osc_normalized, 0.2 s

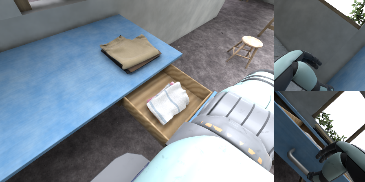R 16 -519 755, 53 1 -85, 85 2 53, 35, tips 13 16 104, 18 64 105, 3 63 105. L 515 284 988, 71 0 -71, -71 0 -71, 54, tips 13 -6 105, 18 -73 105, 3 -73 105. Base. Head -43 49. Camera 112 -55 1358, 38 -45 -81, -68 -73 9

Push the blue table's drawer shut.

[0.026, 0.002, -0.092, 0.000, 0.000, 0.000, 0.68, 0.002, 0.051, -0.012, -0.006, -0.035, -0.006, 0.003, -0.014, -0.006, 0.000, 0.000, 0.000, 0.000, 0.000, 0.000, -0.34, 0.000, 0.000, 0.000, 0.000, 0.000, 0.000, 0.000, 0.000, 0.000, 0.000, 0.000, 0.000, 0.000, 0.000]
